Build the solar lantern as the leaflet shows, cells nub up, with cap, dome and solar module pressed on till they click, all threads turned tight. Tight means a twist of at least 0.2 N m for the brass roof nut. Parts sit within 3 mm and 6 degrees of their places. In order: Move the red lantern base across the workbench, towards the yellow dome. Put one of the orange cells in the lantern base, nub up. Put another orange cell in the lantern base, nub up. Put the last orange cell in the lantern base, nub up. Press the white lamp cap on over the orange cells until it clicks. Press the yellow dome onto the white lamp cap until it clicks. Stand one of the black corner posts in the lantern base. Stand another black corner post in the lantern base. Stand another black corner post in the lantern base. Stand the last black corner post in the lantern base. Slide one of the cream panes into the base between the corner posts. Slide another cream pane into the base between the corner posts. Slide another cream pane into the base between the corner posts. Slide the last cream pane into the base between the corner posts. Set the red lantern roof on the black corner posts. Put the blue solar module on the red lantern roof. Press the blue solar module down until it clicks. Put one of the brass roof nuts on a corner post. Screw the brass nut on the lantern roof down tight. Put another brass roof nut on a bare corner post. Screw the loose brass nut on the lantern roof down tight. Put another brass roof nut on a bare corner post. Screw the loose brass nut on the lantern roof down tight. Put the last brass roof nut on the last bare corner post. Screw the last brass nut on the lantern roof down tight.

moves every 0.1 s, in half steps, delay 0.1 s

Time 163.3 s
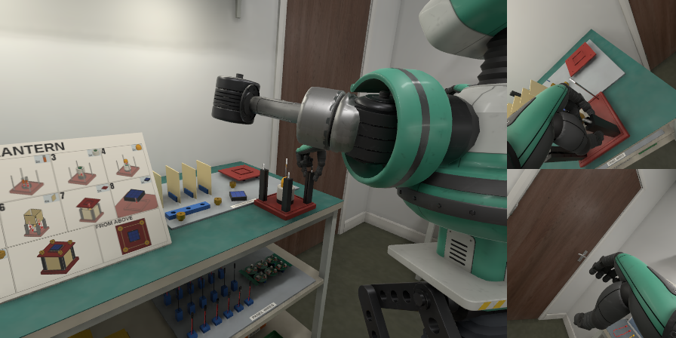C517 R676519522489577563487436575071t515504625i521590625m504590625r488590622l473591609e732512403 L549572473498600501559502419018t515476624i515431625m507455568r490459559l478460553e490510410

Lm499501504
Lr500501504l500499503
Lm500500502r500500502l500500502
Lm500499502
hold
hold
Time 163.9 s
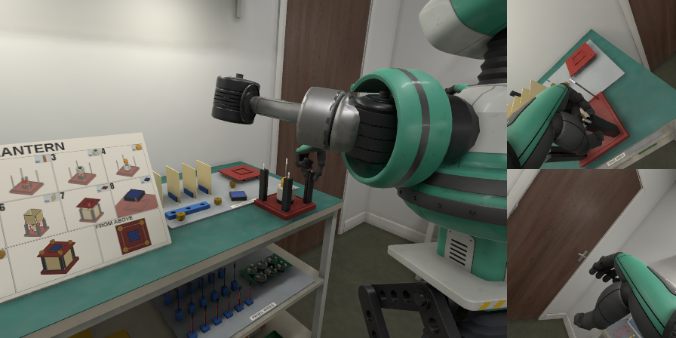C517 R676519522489577563487436575071t515504625i521590625m504590625r488590622l473591609e732512403 L549572473498600501559502419018t515476624i515431626m506457574r490459566l479461559e490510410

Ll501500500
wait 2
L500452500t500501500i500499500
L494412499501498498500
L468424497501486498500
L437464495500472500500e484488470
L417486496497464501500e481496466
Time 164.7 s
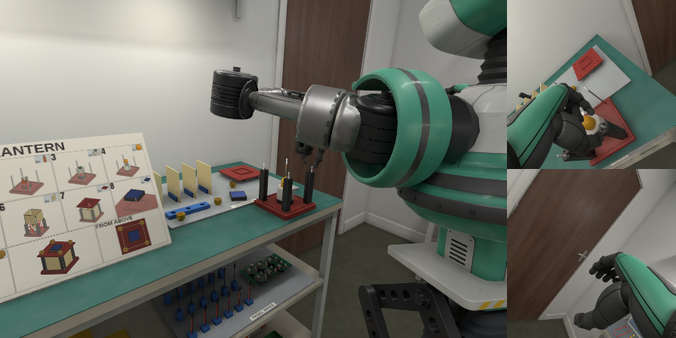C517 R676519522489577563487436575071t515504625i521590625m504590625r488590622l473591609e732512403 L545559473499600502564502423019t515477624i515430626m506456574r490459566l479461559e488506405

L411494495498462499500e482502464
L409498495500462500500e479506461
L407496494500462500500
L411498495499462502500
L415504495499462502500
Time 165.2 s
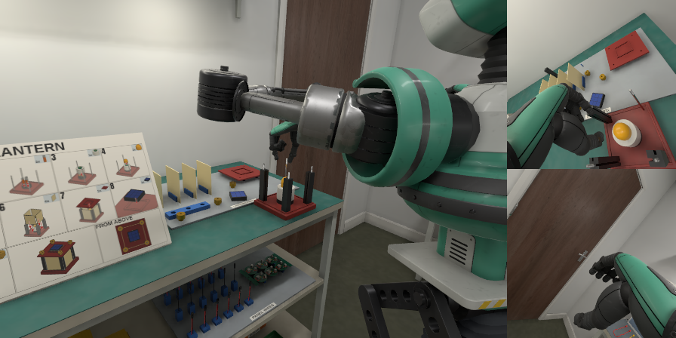C517 R676519522489577563487436575071t515504625i521590625m504590625r488590622l473591609e732511403 L524557472499600501585501447019t515477624i515429626m506456574r490459566l479461559e484507397

L415514495500462500500
L413526495500462500500
L411532495500462500500
L417532496499466502500e494506486
L448520496499478502500
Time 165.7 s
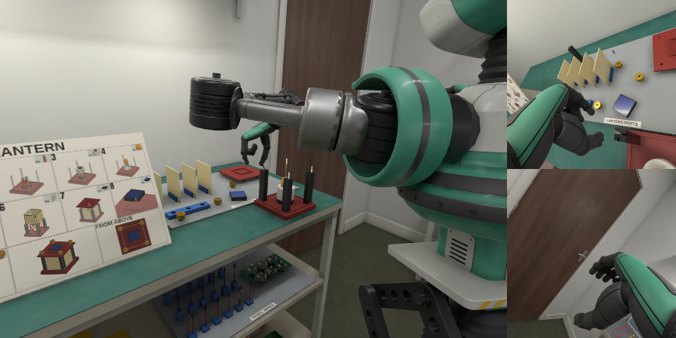C517 R676519522489577563487436575071t515504625i521590625m504590625r488590622l473591609e732512403 L498563471500600500598500482019t515477624i515429626m506456574r490459566l479461559e481511391

hold
L500498500
hold
hold
B505504500
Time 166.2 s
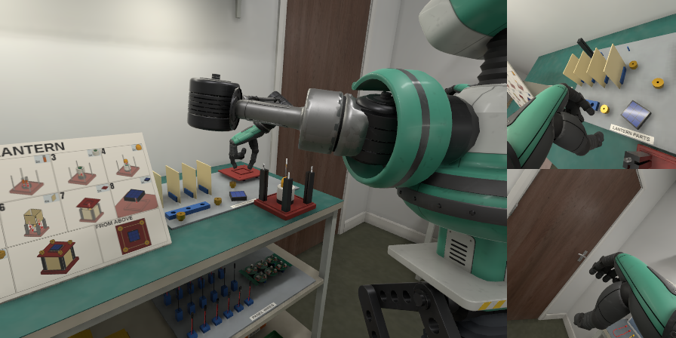C517 R676519522489577563487436575071t515504625i521590625m504590625r488590622l473591609e732512403 L494564471499600500599501488019t515477624i515429626m506456574r490459566l479461559e481511390

B513512500
B521520500
B528527499
B533532499
B536534499
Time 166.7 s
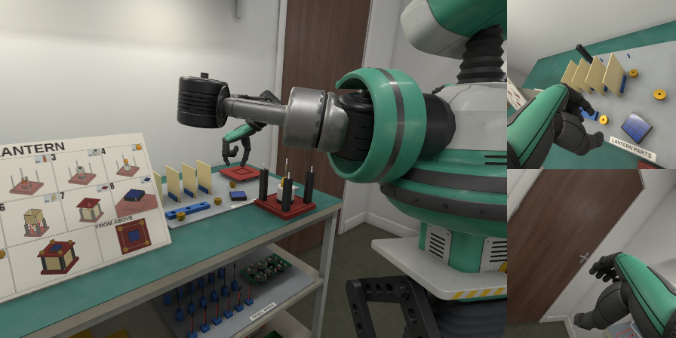C517 R668519528489576563487436575071t515504625i521590625m504590625r488590622l473591609e723512409 L486564477498600500599502488019t515477624i515429626m506456574r490459566l479461559e472511397

B536533500
B533531500
B528526500
B521520499
B513512500
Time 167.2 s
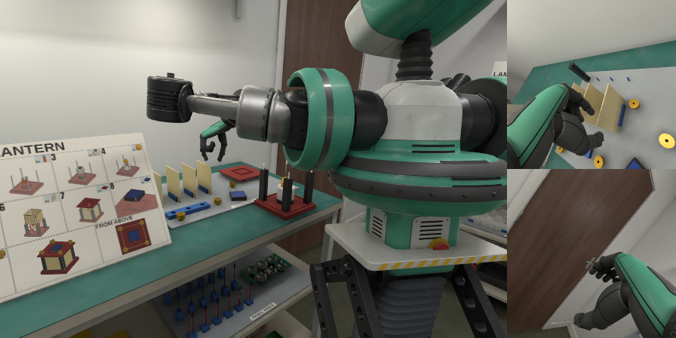C517 R647519544489577563487436576071t515504625i521590625m504590625r488590622l473591609e702512425 L465565493499600500599501488019t515477624i515429626m506456574r490459566l479461559e451511414

hold
hold
hold
hold
hold
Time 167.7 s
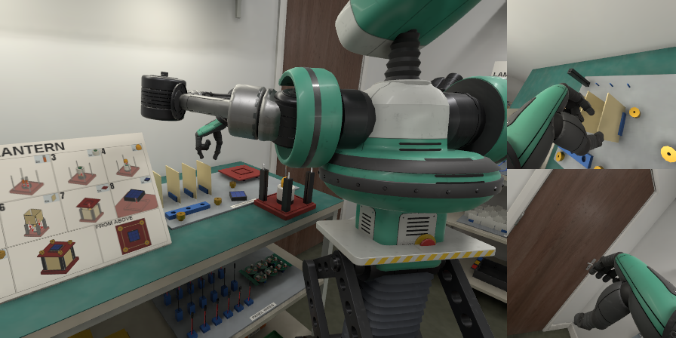C517 R646519545489576563487436575071t515504625i521590625m504590625r488590622l473591609e701512426 L463564494499600500599501488019t515477624i515429626m506456574r490459566l479461559e450511414

hold
hold
hold
hold
hold
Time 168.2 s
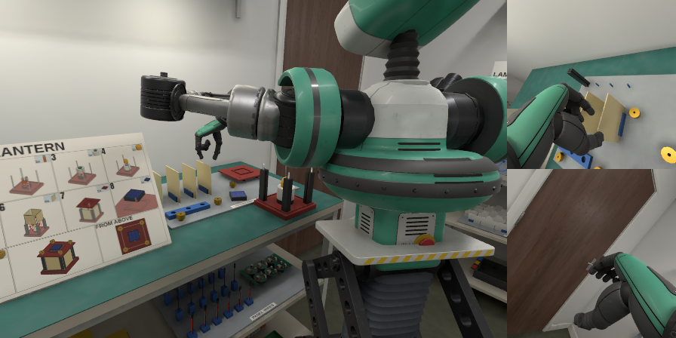C517 R645519545489577563487436575071t515504625i521590625m504590625r488590622l473591609e701512426 L463564494499600500599501488019t515477624i515429626m506456574r490459566l479461559e450511414

L462500499500484500500
L428498497500470500500
L411498496501464498500
L411498496500462500500
L411498496500462500500
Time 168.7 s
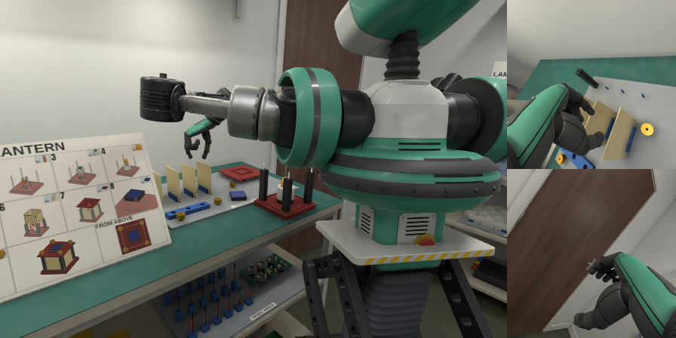C517 R645519545489577563487436575071t515504625i521590625m504590625r488590622l473591609e701512426 L448564494500600500600500508019t515477624i515429626m506456574r490459566l479461559e450512414

L411498498500462500500e504496513
L411498498500464500500e506494519
L411498498502464501500e508494524
L412500497501462503500
L412498497499462502500
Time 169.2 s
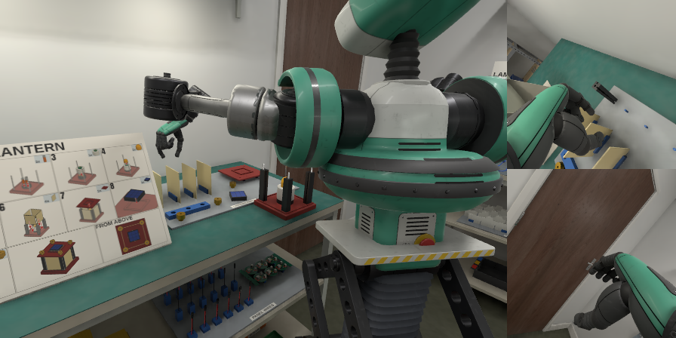C517 R645519545489577563487436575071t515504625i521590625m504590625r488590622l473591609e701512426 L425564494500600500591500542019t515477624i515429626m506456574r490459566l479461559e451511419

L412498497500464500500
L417498497502466501500
L447500498501478503500
hold
hold
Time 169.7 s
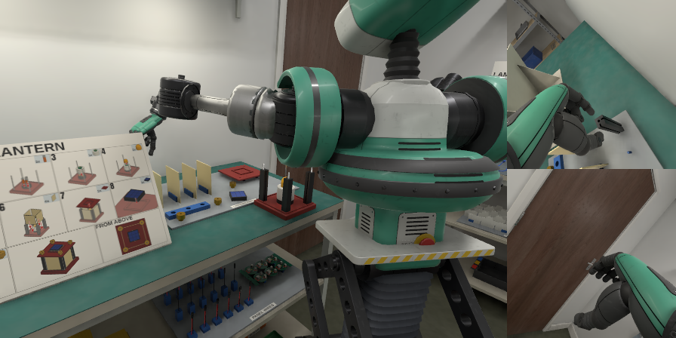C517 R645519545489577563487436575071t515504625i521590625m504590625r488590622l473591609e701512426 L406564493501600500576500564019t515477624i515429626m506456574r490459566l479461559e456512429

hold
L500498500
E502501
E518509
E548522
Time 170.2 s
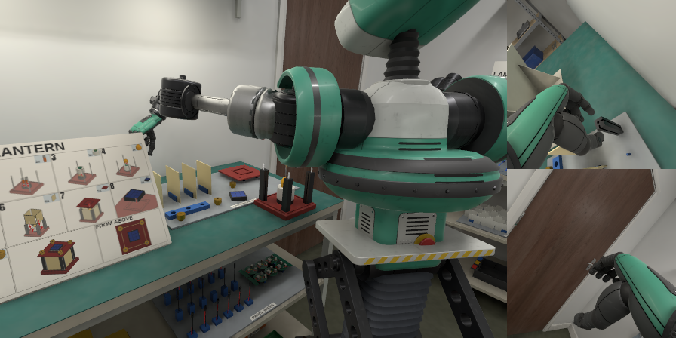C517 R645519545489577563487436575071t515504625i521590625m504590625r488590622l473591609e701512426 L407564493500600500577500564019t515477624i515429626m506456574r490459566l479461559e456512429

E580536
E602545
E604546
E585537
hold
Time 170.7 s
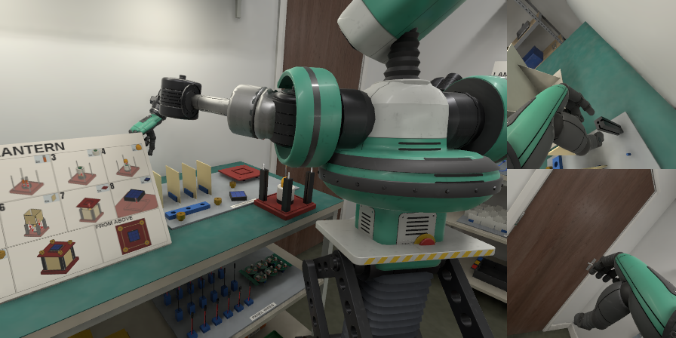C517 R645519545489577563487436575071t515504625i521590625m504590625r488590622l473591609e701512426 L407564493500600500577500564019t515477624i515429626m506456574r490459566l479461559e456512429

hold
hold
hold
hold
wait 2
L499506491
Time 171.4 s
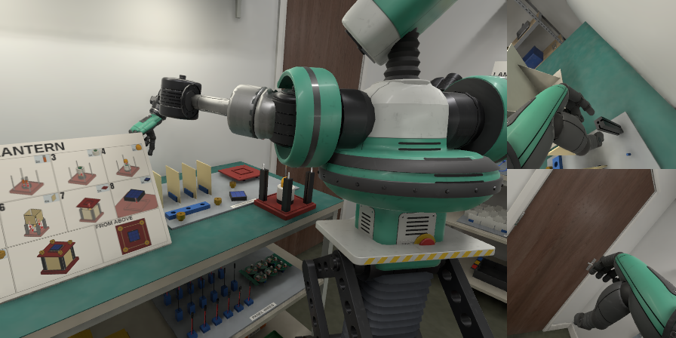C517 R645519545489577563487436575071t515504625i521590625m504590625r488590622l473591609e701512426 L407564493500600500577500564019t515477624i515429626m506456574r490459566l479461559e456512429

L497516483
L495528484
L496534493
L499540498
L500538500
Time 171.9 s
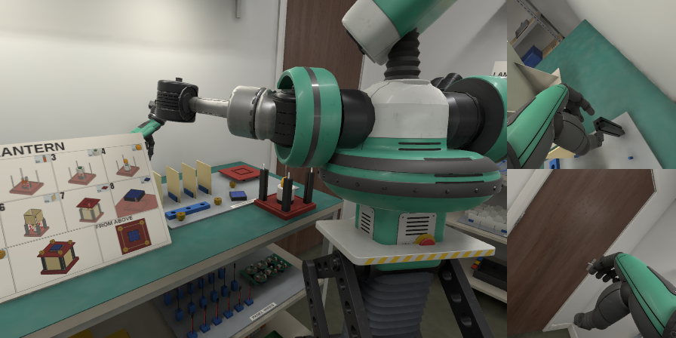C517 R645519545489577563487436575071t515504625i521590625m504590625r488590622l473591609e701512426 L406569491500600500577500564019t515477624i515429626m506456574r490459566l479461559e454514426

L502524499
L500508500
hold
hold
L502500499
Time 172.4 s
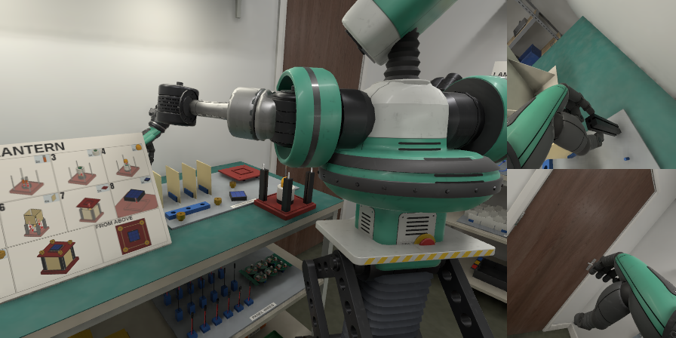C517 R645519545489577563487436575071t515504625i521590625m504590625r488590622l473591609e701512426 L406575491500600500577500564019t515477624i515429626m506456574r490459566l479461559e455516427

L503500498500498500500t500498500i500503500
L503498498t500496500i500506500
Lt500496500
Lt500496500i500506500
Lt500497500i500506500
Lt500497500i500506500
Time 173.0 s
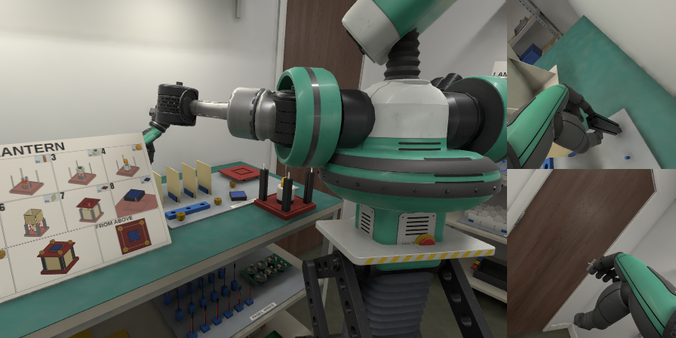C517 R645519545489577563487436575071t515504625i521590625m504590625r488590622l473591609e701512426 L406574491500600500576500565012t515473624i515435626m506456574r490459566l479461559e454516427

Lt500497500i501506499
Lt500496499i501506498
Lt502485495i503515494m500500498r500500498l500500498
Lt502475491i504524490m500500497r500500497
Lt503472489i505526488m500500497l501500497
